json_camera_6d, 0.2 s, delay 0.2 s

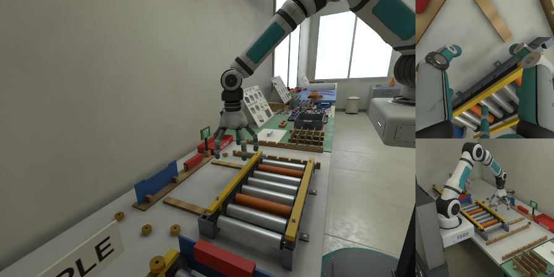R 100 41 772, 8 95 31, 80 13 -59, 140, tips 0 -77 147, 76 -24 147, 46 64 147, -46 63 147, -76 -25 147. Base. Camera 421, -8 -95 -31
{"arm": {"position": [0.100, 0.041, 0.772], "rotation": [0.594, -0.294, 0.749, 0.801, 0.128, -0.585], "gripper": 0.140, "thumb": [0.000, -0.077, 0.147], "index": [0.076, -0.024, 0.147], "middle": [0.046, 0.064, 0.147], "ring": [-0.046, 0.063, 0.147], "little": [-0.076, -0.025, 0.147]}, "base": [0.000, 0.000, 0.000]}

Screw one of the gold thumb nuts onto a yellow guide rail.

{"arm": {"position": [0.093, 0.032, 0.869], "rotation": [0.759, -0.260, 0.597, 0.646, 0.194, -0.738], "gripper": 0.113, "thumb": [0.000, -0.068, 0.147], "index": [0.059, -0.019, 0.147], "middle": [0.036, 0.049, 0.147], "ring": [-0.035, 0.049, 0.147], "little": [-0.060, -0.019, 0.147]}, "base": [0.000, 0.000, 0.000]}
